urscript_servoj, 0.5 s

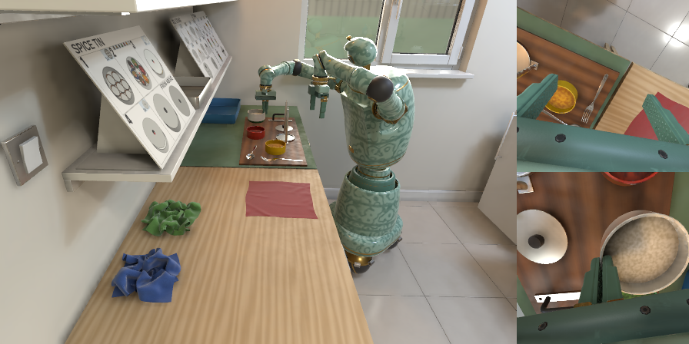R joints 124 44 -101 91 -114 109 -75, 593 -248 106, 0 0 -100, 100 -7 0, 2. L joints 146 44 -97 112 163 -120 110, 455 180 238, 0 0 -100, 0 100 0, 110. Torso joints 154. Base. Camera 984 1498 676, -18 -86 -47, -98 19 2
servoj([2.1602, 0.7593, -1.7579, 1.5798, -1.9896, 1.9016, -1.3059]) # right
rq_move(250) # right
servoj([2.5402, 0.7615, -1.6939, 1.9603, 2.8445, -2.0967, 1.9219]) # left
rq_move(0) # left
set_torso([0.154])
set_base([0.000, 0.000, 0.0000])

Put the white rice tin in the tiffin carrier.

servoj([2.1930, 0.7551, -1.7582, 1.5735, -1.9835, 1.9325, -1.3242]) # right
rq_move(255) # right
